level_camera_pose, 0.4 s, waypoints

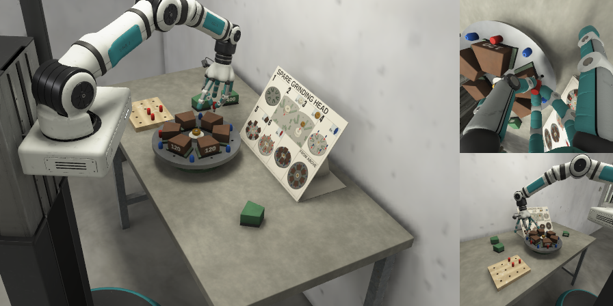R -35 933 1608, -17 96 -24, 95 10 -29, 10, tips 0 -13 146, 94 -30 143, 8 10 147, -8 11 146, -91 -30 144. Base. Camera 1082, 1 58 81, 100 -2 0
R491733652483596476595510471010t500500500i500500500m500500500r500500500l500500500 B500500500

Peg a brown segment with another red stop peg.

R494739648483596476595509471000t500506497m497496497r503496498
